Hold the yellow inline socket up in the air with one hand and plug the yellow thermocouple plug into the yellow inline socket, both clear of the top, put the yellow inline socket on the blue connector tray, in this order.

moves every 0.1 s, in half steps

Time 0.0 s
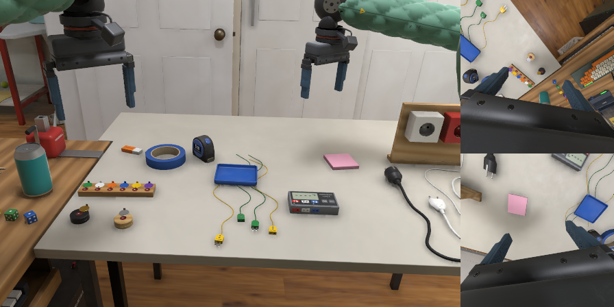C527 R560576487500600500416500445110e674541433 L443561408500600500416500445110e384524297

R500496497500500500460 L500498497500500500460
R496500485497502500460 L510506497497502500460
R490508467496506498460 L525520495494508500460
R484518440490512498460 L549542493490514498460
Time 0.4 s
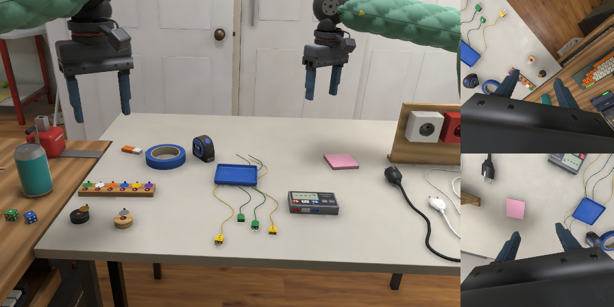C527 R559578482501600497414499448069e674541434 L446564408500600497414498449059e385525299

R477528414485518497460 L572562492486520496460
R472534398481522496471e485502510 L583574493482524497500e522528573
R468536391479524494500e482500510 L593582492479526497500e529528583
R468536391478524495500e482504513 L592582491478528495500e534536587
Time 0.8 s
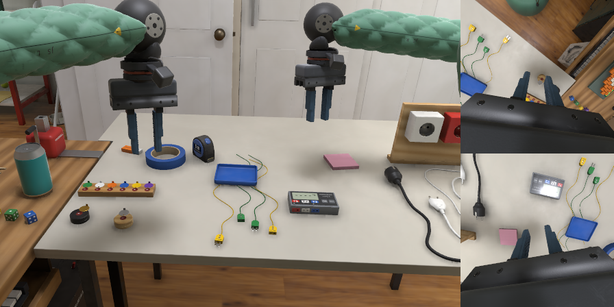C527 R553586460503599483407496464031e673542434 L465582407501598482406494466030e389530313

R467538389476524497500e482510513 L592584491478530495500e537544590
R467540389475526495500e480512514 L590586492478530495500e542550593
R469544395475530495500e480514514 L584586491475532495500e546558595
R472546405475530495500e485518513 L576584491475534495500e551560591
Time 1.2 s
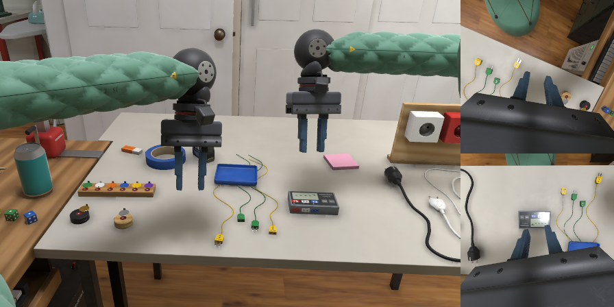C527 R546596437501594465401495485031e671544436 L485601405497593464401494491030e397539331

R475548411472532495500e486522512 L572584492474536494500e558550590
R482544432472530495500e491524511 L554570493475532495500e561518575
R487538453475528495500 L537556495478528495500e555512561
R492528472482522497500 L520536496483522496500e540516544
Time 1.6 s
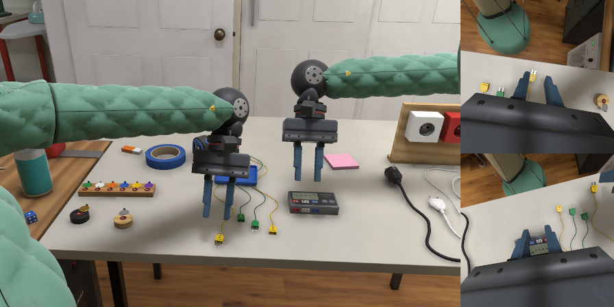C527 R543605426497587450400499504031e670548437 L495615405491586450401497513030e409544347

R494520487486516499500 L507524496487518498500e529510531
R498510494492508499500 L500510497493510498500e521494519
R499502496 L500502497497504500500e516490513
R497498497500502500500 Le513490510
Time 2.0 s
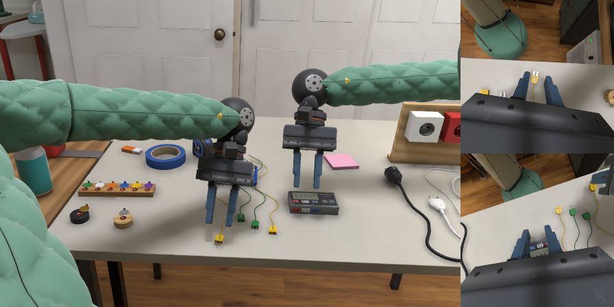C527 R542609424493583444401500512031e671550437 L496619404487583445402500522030e413542350

R499498498 L499498498
hold
hold
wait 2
R499496496 L500496497
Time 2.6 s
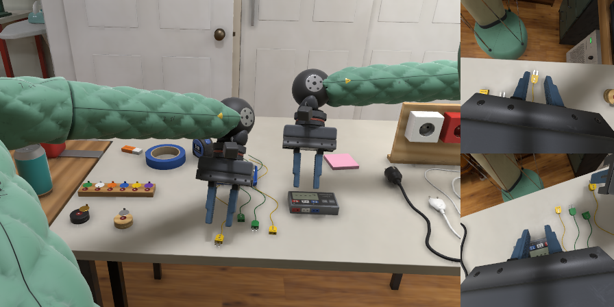C527 R542609424493583444401500513031e671551437 L496619405488583445402500522030e414541351

R499494496 L499494496
R499494496 L498494494
hold
R499496496
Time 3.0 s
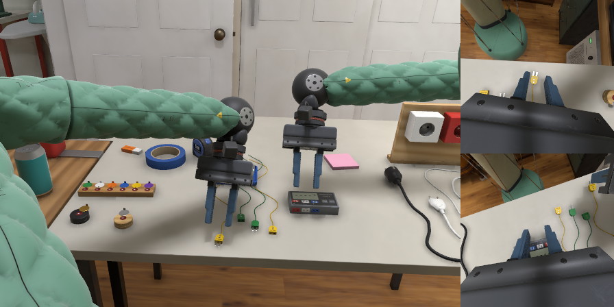C527 R542608424493583445401500513031e671551437 L496618404488583445402500522030e413541350

hold
hold
L502502499
L502510499500498500500
L503520500
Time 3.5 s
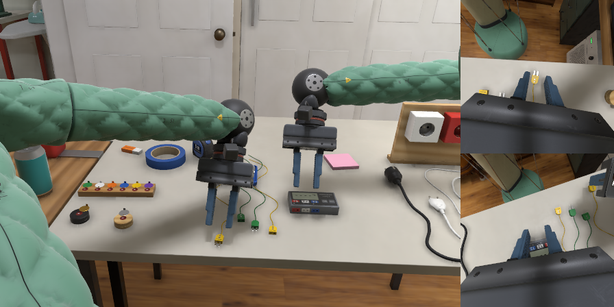C527 R542608424493583445401500513031e671550437 L496620404488583445402500521030e413542351

L503528500502498499500
L503528497
L500526497
L500518497500500500500e510512512
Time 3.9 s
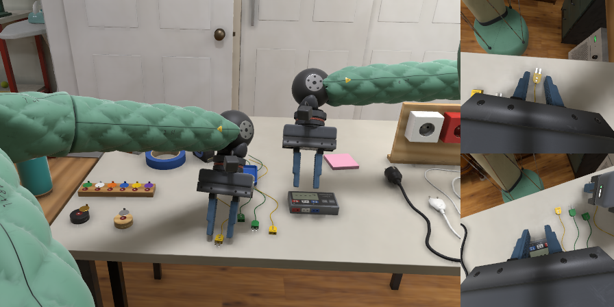C527 R542608424493583445401500513031e671550437 L496626405489583445402500521030e413546352

L500512497e508510509
hold
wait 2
L500502497500500500470
L500500497
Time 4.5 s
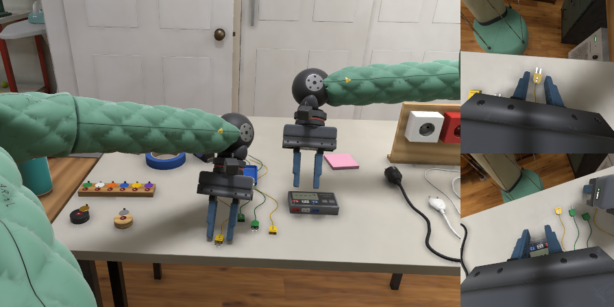C527 R542608424493583445401500513031e671551437 L496627404488583445402500521030e414546352

hold
hold
L500500497
hold
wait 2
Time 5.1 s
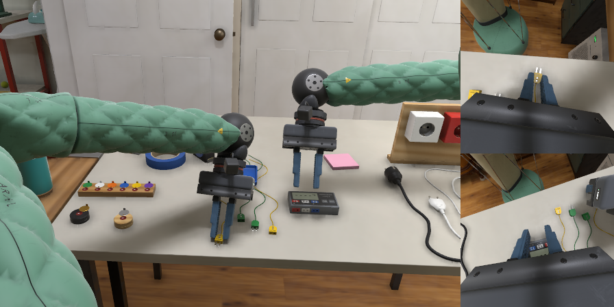C527 R542608424493583445401500513031e671551437 L496627405488583445402500521014e414546352

L500482500502496499500
L500464500502490499500
R494498492 L500456503500474500500
R487498488 L501462504500456500500e484494485
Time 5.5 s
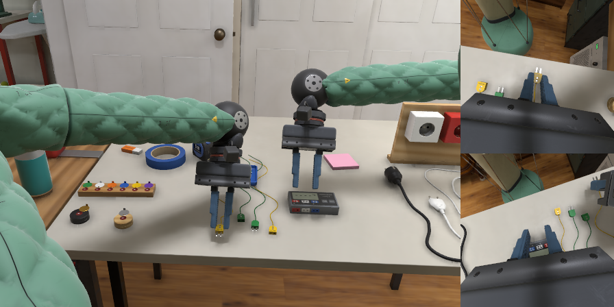C527 R541609423493583445401500513031e670551438 L497621406497583444400500506014e412544350

R479500484 L500474506500446500500e482496481
R473502481 L501480507500444500500e480500480
R472504479 L501482510500444500500e474508475
R471504478 L501482510502444499500e472508474
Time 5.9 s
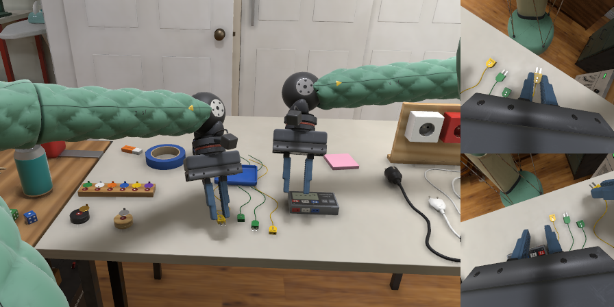C527 R536610419493583445401500512031e665549440 L497617408520583448407500464014e407542344

R471506478 L501486510502442499500e473504471
R469506479 L502488512500442500500e475500471
R473506481 L502490512500442500500e475502471
R476506481 L502490512502444499500e476498468
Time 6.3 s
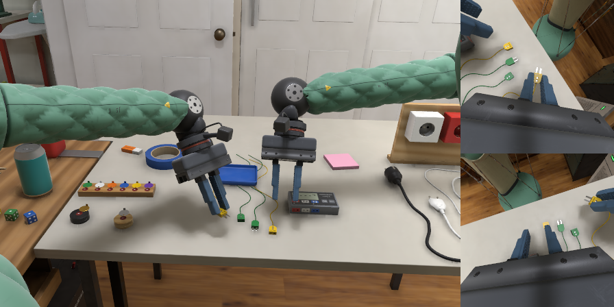C527 R530611416493583445401500513031e659548443 L497615410538583459427499432014e400540336

R477508483 L503490513502442499500e476498468
R480510486 L502492514502442499500e480494470
R484512487 L502494514502444499500e484488472
R488512489 L502494514500446500500
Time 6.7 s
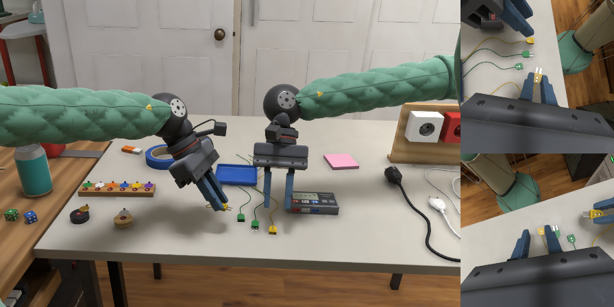C527 R526615413493583445401500513031e654549445 L498614414553583482467500405014e395536327

R494510492 L502492512500454500500
R496510495 L501494510502460499500
R497508497 L500496506502472499500
R497504497 L500496503500482500500
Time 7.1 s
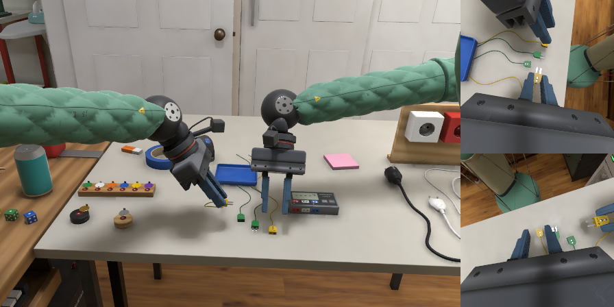C527 R525617412493583444401500513031e653550445 L498613417556583495492500400014e393532322

L500498500500490500500
hold
R500498497
hold
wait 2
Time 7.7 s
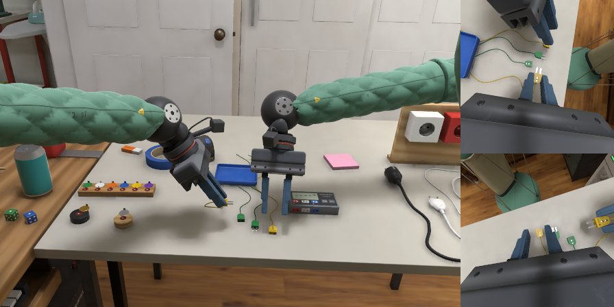C527 R525617412493583444401500513031e653550445 L498613417556583498496500400014e393531322

R499504498500498500500
R499512498
R499522498
R500530497e485514507
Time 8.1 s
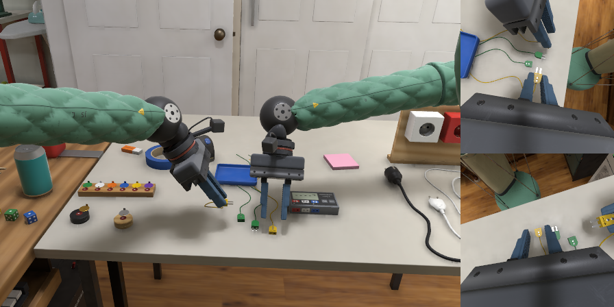C527 R525621412493583444401500512031e652551446 L498613417556583498496500400014e393531322

R500530497e490510506
R499526498
R499518498 L500496497500498500500
R500512497 L499496498
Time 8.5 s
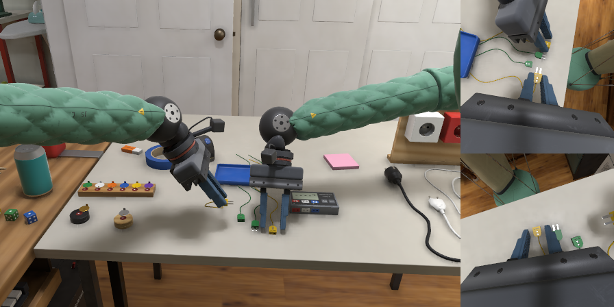C527 R525627412493583444401500512031e651553446 L498613417556583498497500400014e393531322

hold
R500500497
hold
hold
R499500498500500500470
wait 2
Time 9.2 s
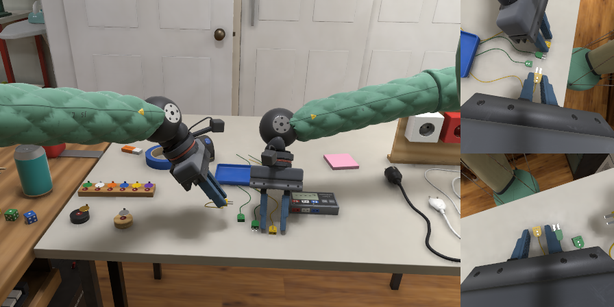C527 R525627412493583444401500512029e651554447 L498613417556583498497500400014e393531322

hold
R500500497
hold
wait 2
R499484498
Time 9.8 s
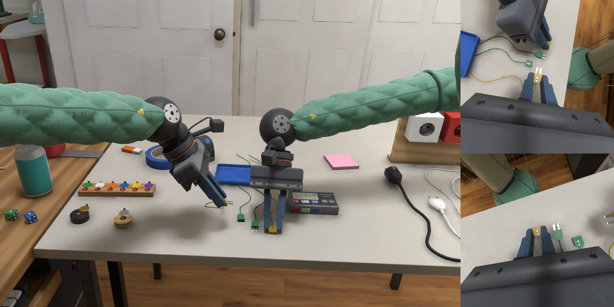C527 R525627412493583444401500512015e651554447 L498613417556583498497500400014e393531322

R497468500502506499500
R496460501500526500500
R495462504500544500500e541488484
R495468507501554502500e546488480 L503496497
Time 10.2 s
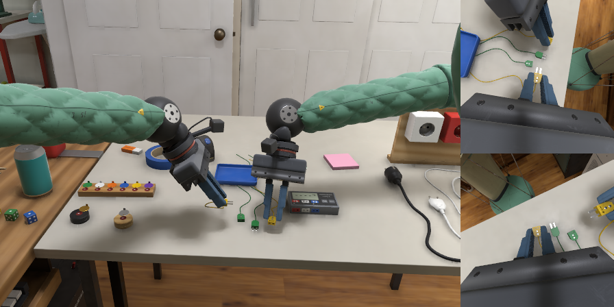C527 R524621413484583446404500530015e657551444 L498613417556583498497500400014e393531322

R492474506501558502500e543494479 L503496500
R491480505500560500500e539496480 L503498503
R490482506500560500500e534494482 L503498503
R488484508500558500500e527492485 L504498502
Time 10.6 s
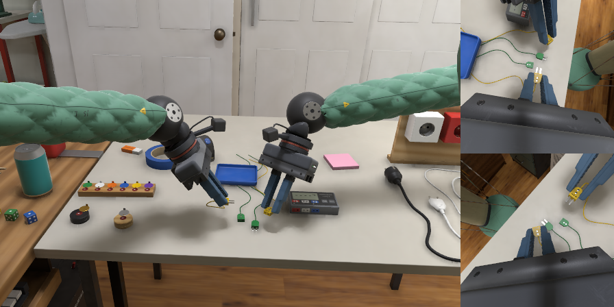C527 R522617415462583459427500568015e667549439 L499613418556583498497500400014e394531323

R488486508500558500500e521488488 L506498500
R487488506501560502500e514480488 L507498502
R487490506501558502500 L507498502
R484490506500558500500 L504496502
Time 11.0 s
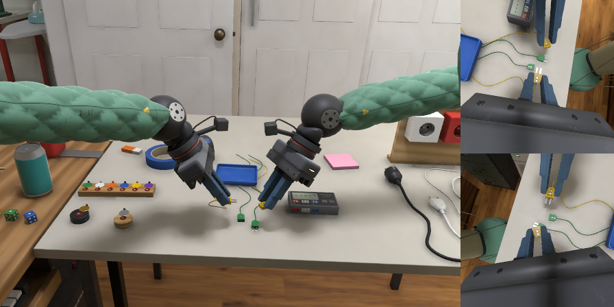C527 R519614417448583479463500593015e672545436 L500613419556583498497500400014e395531324

R481492506500556500500 L504496502
R475494505500550500500 L506498500
R473494505500540500500 L507498499
R474496504500522500500e457478518 L504498499e510500512
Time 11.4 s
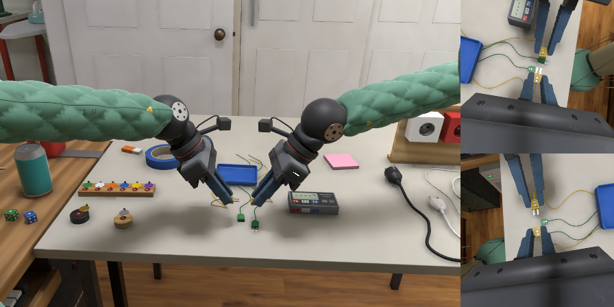C527 R514614419444583499499500600015e667540437 L501613420556583498497500400014e396531325

R477496501500508500500e462482514 L504498499e509498511
R486496499e475494511 L503496497501500502500e505506509
R493496498e485504507
hold
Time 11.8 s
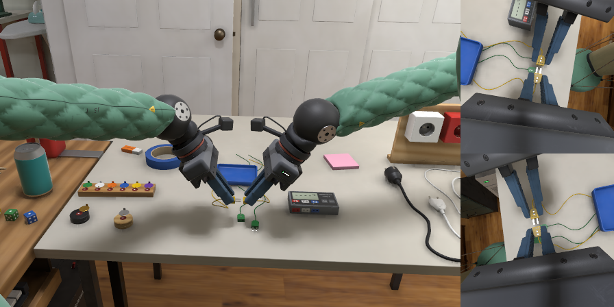C527 R511613419444583501503500600015e663537439 L502613420556583498497500400014e396530326

hold
hold
L502496496
L503496497
L506496498
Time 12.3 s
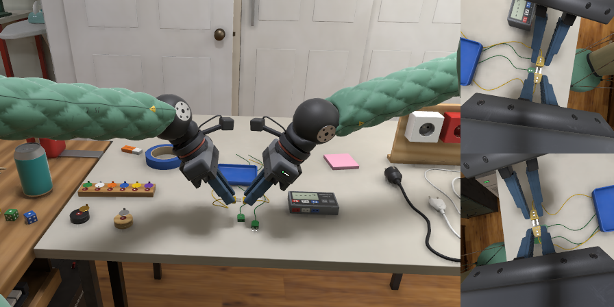C527 R511613419444583501502500600015e662538439 L502613420556583498497500400014e396530326

L506498498
L506498498
L505498496
L506496498
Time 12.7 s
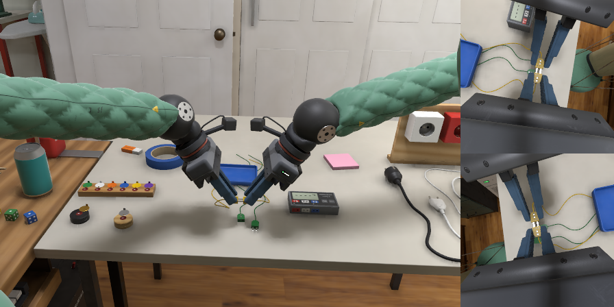C527 R511613419444583501502500600015e663538439 L504613420556583498497500400014e397530326

L506496498
hold
L503498497
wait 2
L506496498
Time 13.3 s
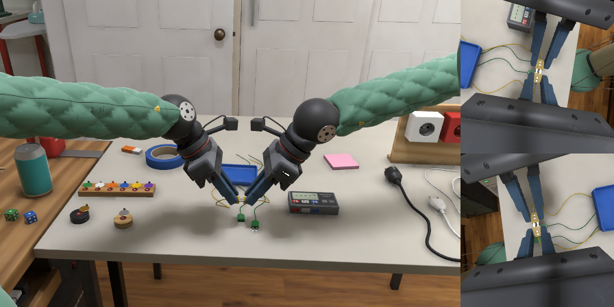C527 R511613419444583501503500600015e663537439 L504613420555583498497500400014e397529327

L509496498
L513496497
L513498497
L513496497
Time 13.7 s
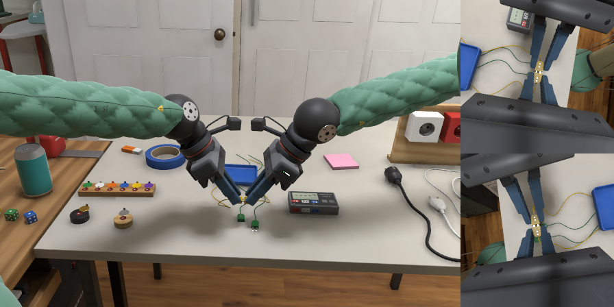C527 R512613419444583501503500600015e663537438 L506613420555584498497500400014e398529328

L516496497
L517496499
L516498497
R492498496501500502500
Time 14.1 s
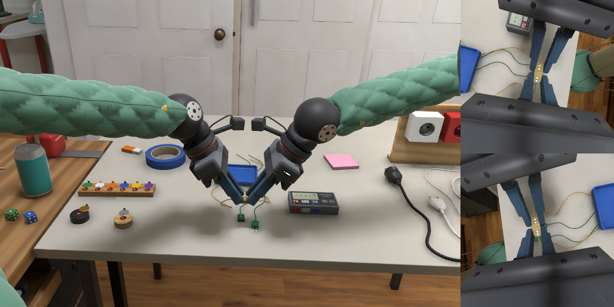C527 R512613419445583501503500600015e663537438 L507613420555584498497500400014e399528329

hold
L504498499
L499498498
L496498498
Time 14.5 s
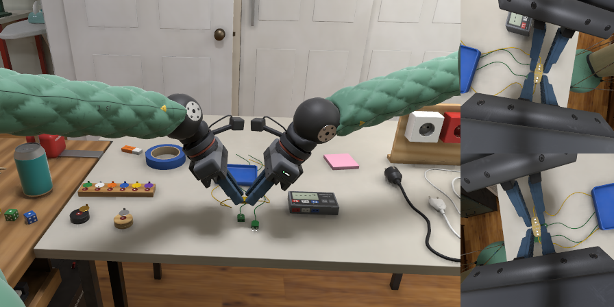C527 R512613419445583502503500600015e662537439 L507613420555584498497500400014e399529328

L493496498
L493496498
hold
L500498497
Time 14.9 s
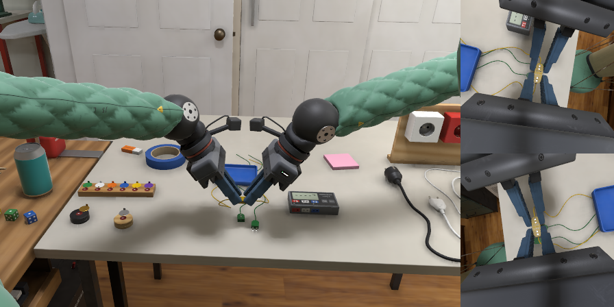C527 R511613419444583502503500600015e662537439 L506613420556583498497500400014e398530328

L503496497
hold
R500496497 L502496499
hold
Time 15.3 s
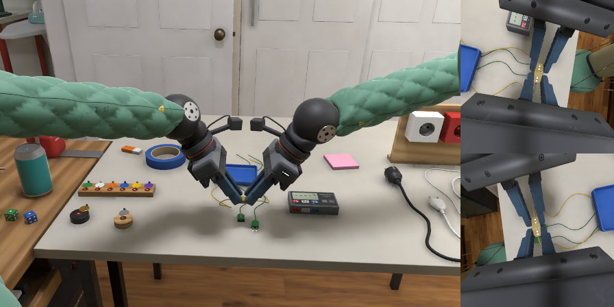C527 R511613419444583502503500600015e662537439 L506613420555583498497500400014e398529328

hold
L500498497500500500519
hold
hold
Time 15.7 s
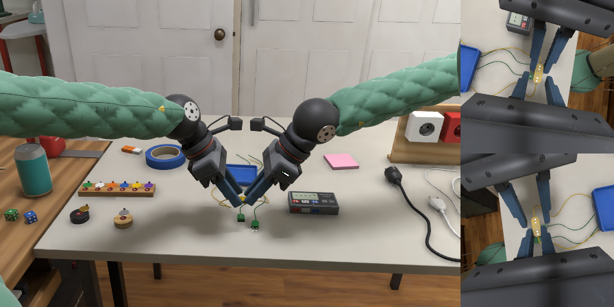C527 R511613419444583502503500600015e662537439 L506613420555583498497500400033e398529328

hold
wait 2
L497494497
L487482498e497500497
R498498501 L475464498e491498486
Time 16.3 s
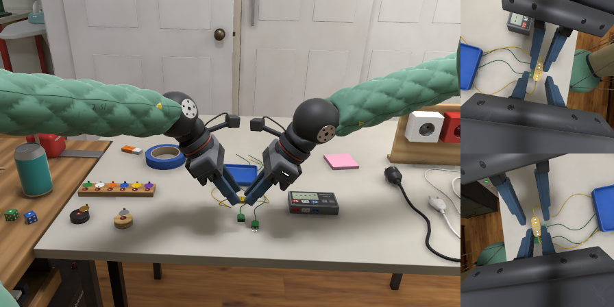C527 R511613419444583502503500600015e662537439 L504611420555583498497500400033e398529327

R498496513 L456448495e484494472
R497496531 L443438491e478492461
R496494566 L446448488e479498466
R495494596 L458466488e485504476
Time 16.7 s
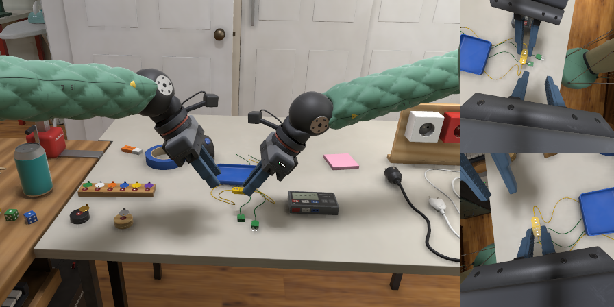C527 R510613431444583501503500600015e663538438 L493600418556583498497500400033e393525318

R497496610500502500500 L465478490e487506482
R497498610 L467480489e487506482
R495502609 L466482487e487508482
R493510600 L470486486e488510486
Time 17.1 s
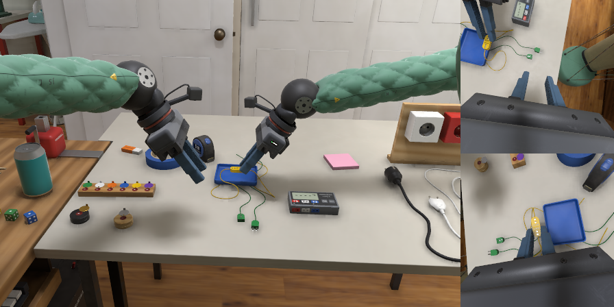C527 R509614455444583501503500600015e663541439 L486597416555583498497500400033e390525312

R494520586 L479488491e492510494
R496530564 L490494495e497508503
R498532538 L497498497
R500526516
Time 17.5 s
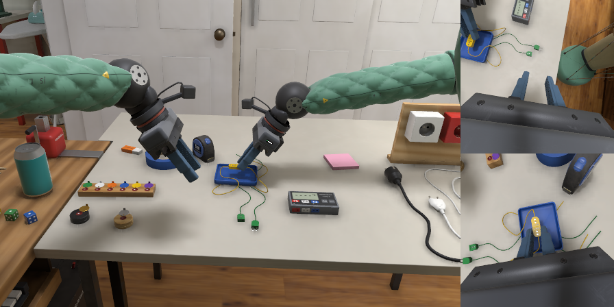C527 R508620467444583502503500600015e660544441 L484596415555583498497500400033e389525310

R500514503
hold
R499498496
hold
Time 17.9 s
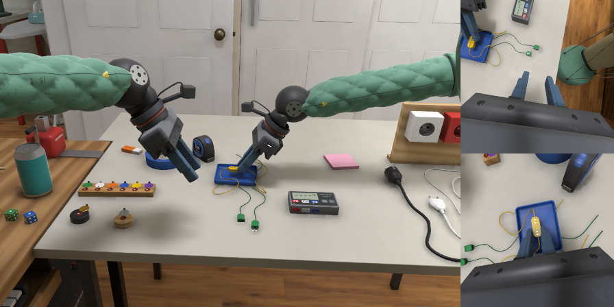C527 R508622468444583502503500600015e660545442 L484596415555583498497500400033e389525310

hold
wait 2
R500498497
R500500497
R500508497
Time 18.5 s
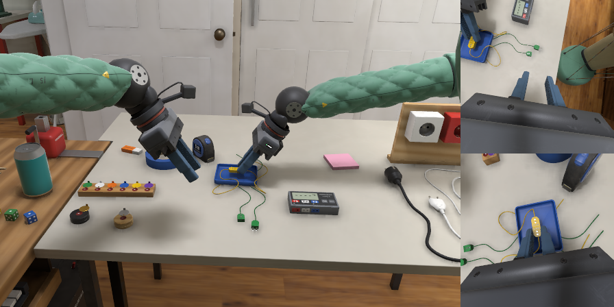C527 R508623468444583502503500600015e660545442 L484596415555583498497500400033e389525310

R502514499
R502512499
R500508497
hold
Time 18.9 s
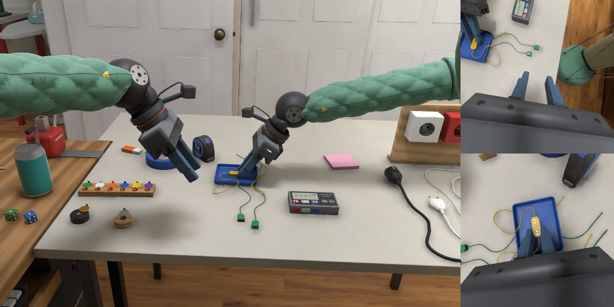C527 R509626468444583502503500600015e659547442 L484596415555583498497500400033e389525310

hold
R499498498
hold
R500498497
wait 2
R499498498500500500513
hold
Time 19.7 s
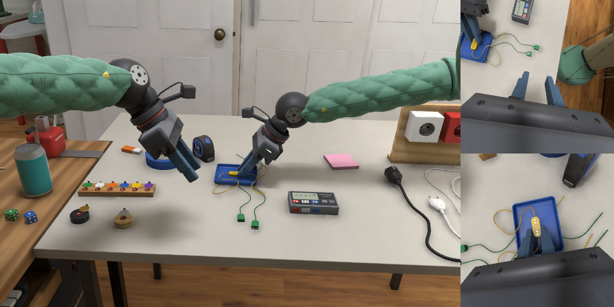C527 R509626468444583502503500600017e659547442 L484596415555583498497500400033e389525310

hold
hold
hold
hold
